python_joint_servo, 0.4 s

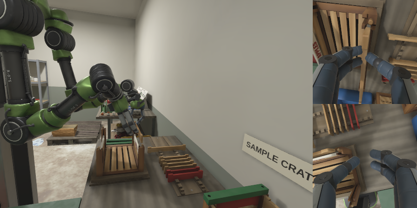R joints 20 -6 136 47 -105 93, 465 -262 272, 45 -6 -89, -16 -99 -2, 18, tips 0 -18 146, 12 17 146, -12 17 146. L joints -18 7 111 -2 -82 -158, 518 51 195, -9 -19 -98, 100 -1 -9, 2, tips 0 9 144, 12 -10 146, -12 -10 146. Torso joints 739. Base. Camera 393 -850 490, 26 95 -18, 97 -25 6
right.servo_j([0.345, -0.097, 2.365, 0.822, -1.834, 1.628])
right.gripper.move(0.018)
right.move_thumb(0.000, -0.018, 0.146)
right.move_index(0.012, 0.017, 0.146)
right.move_middle(-0.012, 0.017, 0.146)
left.servo_j([-0.320, 0.130, 1.939, -0.040, -1.434, -2.765])
left.gripper.move(0.002)
left.move_thumb(0.000, 0.009, 0.144)
left.move_index(0.012, -0.010, 0.146)
left.move_middle(-0.012, -0.010, 0.146)
torso.move(0.739)
base.move(0.000, 0.000, 0.000)

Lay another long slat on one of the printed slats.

right.servo_j([0.345, -0.098, 2.366, 0.822, -1.833, 1.627])
right.move_thumb(0.000, -0.018, 0.145)
left.servo_j([-0.311, 0.133, 1.898, -0.018, -1.419, -2.777])
left.gripper.move(0.001)
left.move_thumb(0.000, -0.017, 0.129)
left.move_index(0.012, 0.013, 0.134)
left.move_middle(-0.012, 0.015, 0.133)
